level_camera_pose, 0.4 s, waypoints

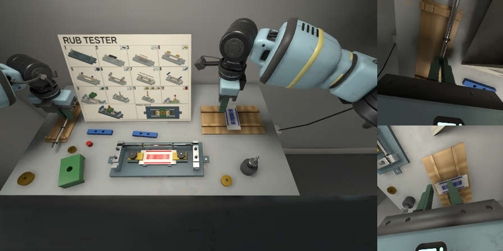R 111 392 352, 0 100 0, 11 0 99, 33. L -462 480 367, -14 99 0, 99 14 3, 7. Base. Head 0 56. Camera 515, 0 83 56, 100 0 0
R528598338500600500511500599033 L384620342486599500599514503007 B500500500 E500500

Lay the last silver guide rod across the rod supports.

L406608318490599500588509546000
